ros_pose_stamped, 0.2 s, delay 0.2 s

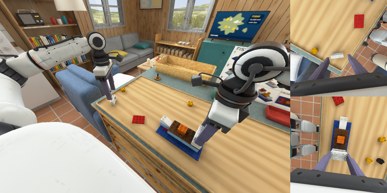R 399 -10 106, 0 0 -100, 100 -4 0, 63. L 368 457 93, 0 0 -100, -78 -62 0, 77. Base. Camera 138 50 432, 61 45 -65, 59 -80 0
right_pose: {position: {x: 0.3990, y: -0.0101, z: 0.1064}, orientation: {x: -0.720, y: -0.694, z: 0.000, w: 0.003}}
right_gripper: {position: 0.0627}
left_pose: {position: {x: 0.3680, y: 0.4572, z: 0.0928}, orientation: {x: 0.901, y: -0.434, z: 0.000, w: 0.002}}
left_gripper: {position: 0.0774}
base: {forward: 0.0000, left: 0.0000, turn_left: 0.000}

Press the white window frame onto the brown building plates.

right_pose: {position: {x: 0.3993, y: -0.0109, z: 0.1058}, orientation: {x: -0.721, y: -0.693, z: -0.001, w: 0.004}}
right_gripper: {position: 0.0474}
left_pose: {position: {x: 0.3675, y: 0.4702, z: 0.0917}, orientation: {x: 0.896, y: -0.444, z: -0.002, w: 0.001}}
